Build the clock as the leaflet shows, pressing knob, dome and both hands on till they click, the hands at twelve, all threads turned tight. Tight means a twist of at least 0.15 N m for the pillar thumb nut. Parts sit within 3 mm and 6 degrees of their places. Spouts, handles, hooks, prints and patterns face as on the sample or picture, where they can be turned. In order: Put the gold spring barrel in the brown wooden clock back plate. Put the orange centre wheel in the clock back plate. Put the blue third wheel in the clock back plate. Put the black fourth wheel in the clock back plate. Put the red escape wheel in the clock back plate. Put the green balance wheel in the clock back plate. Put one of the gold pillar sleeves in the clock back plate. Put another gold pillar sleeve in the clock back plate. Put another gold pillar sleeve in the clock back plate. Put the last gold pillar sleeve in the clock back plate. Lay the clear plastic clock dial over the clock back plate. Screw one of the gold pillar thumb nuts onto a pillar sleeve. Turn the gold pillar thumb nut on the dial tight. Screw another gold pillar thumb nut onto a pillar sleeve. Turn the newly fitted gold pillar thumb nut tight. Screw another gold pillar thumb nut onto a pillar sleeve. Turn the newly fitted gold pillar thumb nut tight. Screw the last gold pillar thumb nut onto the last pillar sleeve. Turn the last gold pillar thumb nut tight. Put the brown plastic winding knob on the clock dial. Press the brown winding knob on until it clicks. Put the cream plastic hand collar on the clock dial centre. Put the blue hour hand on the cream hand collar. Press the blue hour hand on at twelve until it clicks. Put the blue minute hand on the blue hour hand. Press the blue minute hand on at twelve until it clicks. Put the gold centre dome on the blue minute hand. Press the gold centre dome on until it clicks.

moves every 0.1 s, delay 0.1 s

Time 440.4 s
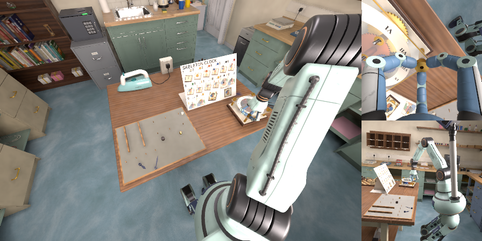C556 R605646363500600500422500438019t500482631i515508632m485508632e568526309 E476555

hold
R500501500500510500500
R500501500500522500500
R500501500500537500500
R500501500500550500500
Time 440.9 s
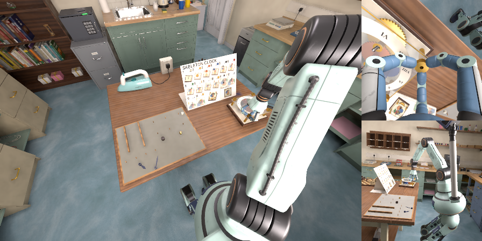C556 R605647363500600500410500456019t500482631i516507632m485509631e568526310 E476555

R500500500501557500500
R500500500501557499500
R500501500500559499500t500503499i493498496m505496497
R500501500500558500500
R500500500501557500500
